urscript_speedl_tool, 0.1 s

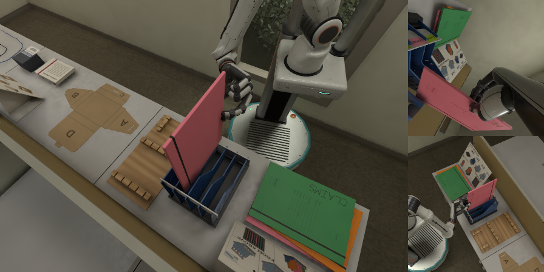R 33 529 393, -52 -8 -85, 85 -2 -52, 2, tips 21 54 176, 34 77 178, 10 78 178, -15 61 79, -31 60 72. Base. Camera 874, -4 86 50, 100 5 0

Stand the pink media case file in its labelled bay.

speedl(in_tool([0.116, -0.002, 0.018, 0.00, 0.00, 0.00]), a=5)
rq_move(255)
set_thumb([0.000, 0.000, 0.000])
set_index([0.000, 0.000, 0.000])
set_middle([0.000, 0.000, 0.000])
set_ring([0.000, 0.000, 0.000])
set_little([0.000, 0.000, 0.000])
set_base([0.000, 0.000, 0.00])
